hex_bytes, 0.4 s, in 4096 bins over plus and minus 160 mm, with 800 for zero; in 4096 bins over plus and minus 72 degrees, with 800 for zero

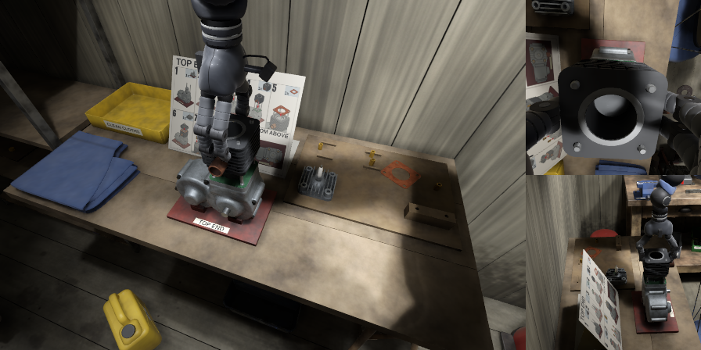R -67 330 420, -3 100 0, -34 -1 -94, 95, tips 0 -62 177, 15 56 179, -15 56 178. Base. Camera 606, 0 74 68, 100 0 0

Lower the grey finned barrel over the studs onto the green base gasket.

8097FB97980080080078C800800800800800800800800800800800800
